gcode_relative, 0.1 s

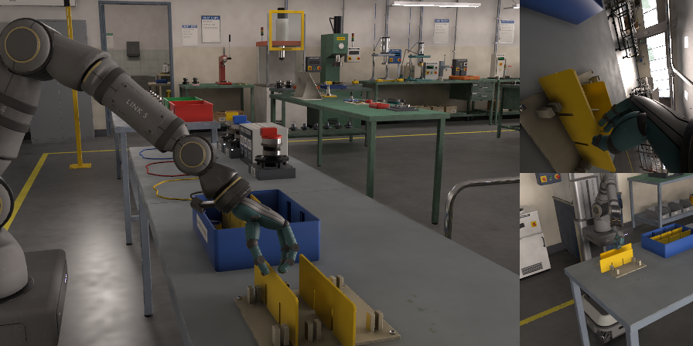R 514 -180 88, 1 -47 -88, 100 2 0, 15, tips 13 26 105, 18 54 105, 4 54 106. Base. Camera 273 -958 416, 27 94 -21, 96 -27 -1

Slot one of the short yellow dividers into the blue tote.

G91 G1 X0.3 Y-0.2 Z-2.6 A0.0 B0.0 C0.0 S15.6
